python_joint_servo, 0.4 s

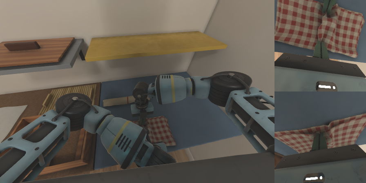R joints 104 19 -104 91 -83 79 -113, 420 -62 24, -29 -2 -96, 6 -100 0, 2. L joints 97 -8 -111 115 -134 99 130, 302 -70 26, 47 3 -88, 5 -100 0, 2. Torso joints 438. Base. Head -6 47. Camera 176 -8 549, 68 -7 -73, -10 -100 0
right.servo_j([1.822, 0.328, -1.821, 1.590, -1.445, 1.386, -1.966])
right.gripper.move(0.002)
left.servo_j([1.691, -0.132, -1.939, 2.004, -2.342, 1.728, 2.275])
left.gripper.move(0.002)
torso.move(0.438)
base.move(0.000, 0.000, 0.000)
head.move(-0.099, 0.819)

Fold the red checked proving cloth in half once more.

right.servo_j([1.825, 0.328, -1.819, 1.590, -1.440, 1.392, -1.966])
right.gripper.move(0.020)
left.servo_j([1.689, -0.132, -1.942, 2.001, -2.343, 1.725, 2.274])
left.gripper.move(0.000)
